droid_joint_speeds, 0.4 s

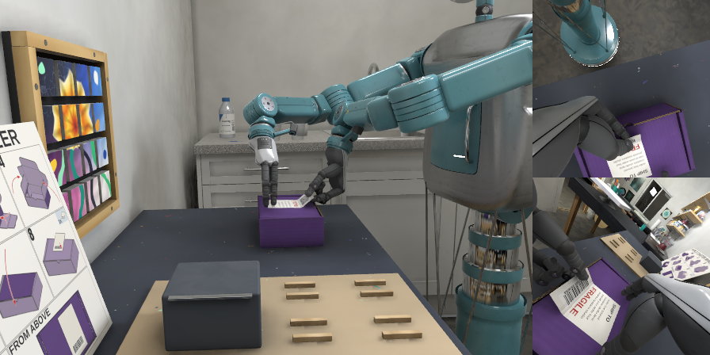R joints 73 6 -58 47 82 -69 -54, 596 -13 88, 0 0 -100, 15 99 0, 96, tips 15 -11 123, 21 105 124, 4 105 126. L joints 79 1 -96 89 45 -95 -71, 499 8 83, 85 32 -42, 41 11 91, 0, tips 15 -37 124, 17 -52 125, 6 -44 74. Torso joints 300. Base. Camera 782 998 322, -17 -97 -18, -98 18 -2

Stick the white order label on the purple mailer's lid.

[-0.01, -0.06, 0.01, -0.17, 0.01, 0.04, -0.12, 0.00, 0.000, 0.000, 0.000, 0.000, 0.000, 0.000, 0.000, 0.000, 0.000, -0.01, -0.01, -0.01, -0.02, -0.01, 0.01, 0.00, 1.00, 0.003, -0.015, -0.006, 0.004, 0.018, -0.008, 0.000, 0.000, -0.004, 0.000, 0.000, 0.000, 0.000]
